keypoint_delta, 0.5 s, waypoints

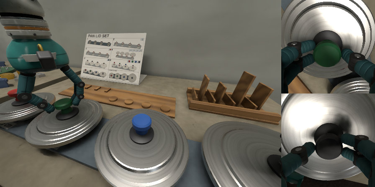R 236 145 78, 0 100 0, 100 0 5, 37, tips 0 -28 145, 12 26 147, -12 26 147. L -203 148 218, 0 100 0, -73 0 -69, 37, tips 0 28 146, 12 -26 146, -12 -26 147. Base. Head 19 29. Camera 234, 0 49 87, 100 0 0

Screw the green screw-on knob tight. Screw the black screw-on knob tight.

R501500499528500447472500552t500497500i500504500m500503500 L501499500559500478442500521t500503500i500497500m500497500 B500500500 E499500
